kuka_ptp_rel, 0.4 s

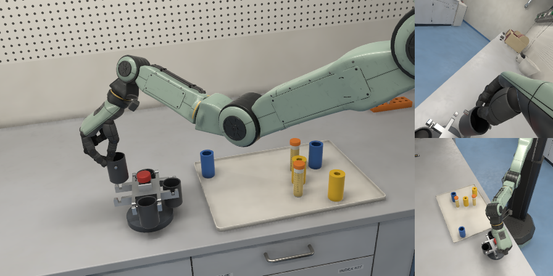R joints -3 53 55 24 -83 -43, 822 138 1118, -3 -3 -100, 66 75 -4, 0, tips 20 48 148, 31 62 149, 8 63 149, -13 52 68. Torso joints 786. Base. Camera -63 707 1686, 59 -66 -46, -77 -63 -7

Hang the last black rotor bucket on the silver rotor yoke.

PTP_REL {A1 -0.52, A2 -0.07, A3 -3.94, A4 0.08, A5 3.46, A6 -1.51}
